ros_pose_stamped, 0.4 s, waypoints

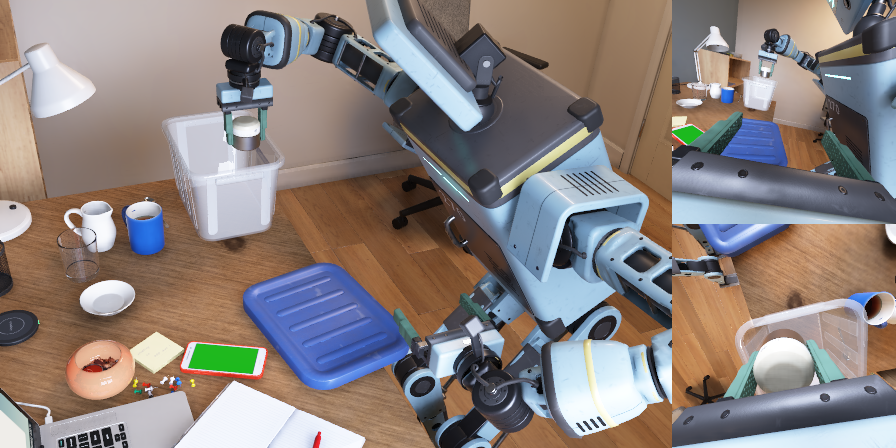R 438 -400 1000, 0 1 -100, 100 0 0, 61. L 318 237 978, -1 -100 0, -100 1 0, 110. Camera 853 1032 1756, -34 -76 -55, -92 38 4
right_pose: {position: {x: 0.4382, y: -0.4001, z: 1.0004}, orientation: {x: -0.707, y: -0.707, z: -0.005, w: 0.003}}
right_gripper: {position: 0.0613}
left_pose: {position: {x: 0.3180, y: 0.2368, z: 0.9780}, orientation: {x: 0.496, y: -0.501, z: 0.499, w: 0.504}}
left_gripper: {position: 0.1100}

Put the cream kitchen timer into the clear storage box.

right_pose: {position: {x: 0.4665, y: -0.5369, z: 0.9895}, orientation: {x: -0.708, y: -0.707, z: -0.003, w: 0.001}}
right_gripper: {position: 0.0514}
left_pose: {position: {x: 0.3179, y: 0.2368, z: 0.9781}, orientation: {x: 0.496, y: -0.501, z: 0.498, w: 0.504}}
